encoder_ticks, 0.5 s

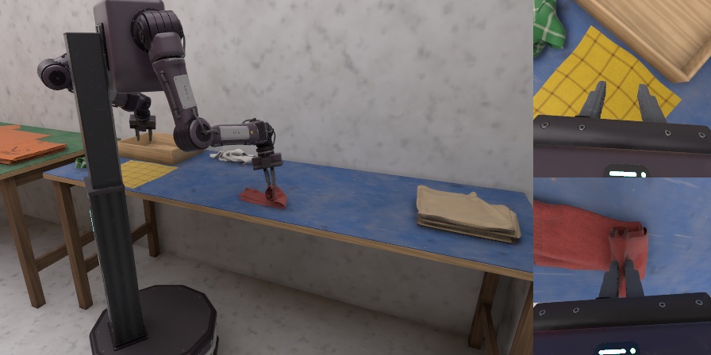R joints 6 16 -23 85 -25 -88 -7, 450 -211 65, 6 -27 -96, 79 -57 21, 8. L joints -66 -2 14 135 29 -58 37, 129 421 156, 8 46 -88, 94 -32 -8, 43. Torso joints 908. Base. Camera -232 -1310 576, 48 81 -35, 86 -51 0
2118,2228,1789,3019,1769,1050,1968,8,1293,2020,2208,3587,2373,1391,2471,43,908,0,0,2048

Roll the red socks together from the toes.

2207,2147,1914,2879,1669,1002,1803,8,1293,2020,2208,3587,2373,1391,2471,43,908,0,0,2048
